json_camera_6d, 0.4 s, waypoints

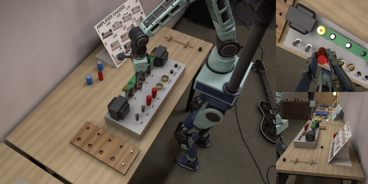R 4 -53 1279, 1 61 79, -23 -77 59, 26. Base. Camera 2040, 0 -62 -79
{"arm": {"position": [0.004, -0.053, 1.279], "rotation": [-0.974, 0.185, -0.132, -0.228, -0.773, 0.592], "gripper": 0.026}, "base": [0.000, 0.000, 0.000]}

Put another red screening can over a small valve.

{"arm": {"position": [0.025, 0.030, 1.276], "rotation": [-0.997, 0.067, -0.047, -0.082, -0.789, 0.609], "gripper": 0.018}, "base": [0.000, 0.000, 0.000]}
